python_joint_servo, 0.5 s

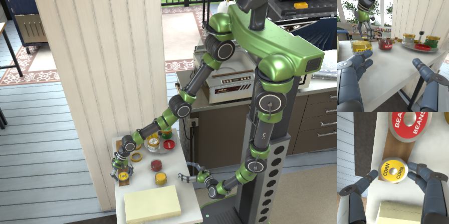R joints -2 30 40 12 -31 163, 679 -189 893, -1 0 -100, -98 -20 1, 65, tips 0 -42 145, 12 40 147, -12 40 147. L joints -34 -4 40 121 -69 -60, 332 -92 898, 68 -73 -1, -73 -68 -1, 88, tips 0 53 146, 12 -52 147, -12 -52 147. Torso joints 831. Base. Camera 764 1060 2336, -23 -74 -63, -94 33 -5
right.servo_j([-0.036, 0.529, 0.691, 0.201, -0.547, 2.841])
right.gripper.move(0.065)
right.move_thumb(0.000, -0.042, 0.145)
right.move_index(0.012, 0.040, 0.147)
right.move_middle(-0.012, 0.040, 0.147)
left.servo_j([-0.591, -0.073, 0.701, 2.106, -1.201, -1.049])
left.gripper.move(0.088)
left.move_thumb(0.000, 0.053, 0.146)
left.move_index(0.012, -0.052, 0.147)
left.move_middle(-0.012, -0.052, 0.147)
torso.move(0.831)
base.move(0.000, 0.000, 0.000)

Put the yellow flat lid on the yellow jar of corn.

right.servo_j([-0.042, 0.471, 0.833, 0.180, -0.631, 2.866])
right.gripper.move(0.058)
right.move_thumb(0.000, -0.038, 0.145)
right.move_index(0.012, 0.037, 0.147)
right.move_middle(-0.012, 0.037, 0.147)
left.servo_j([-0.592, -0.074, 0.702, 2.107, -1.200, -1.049])
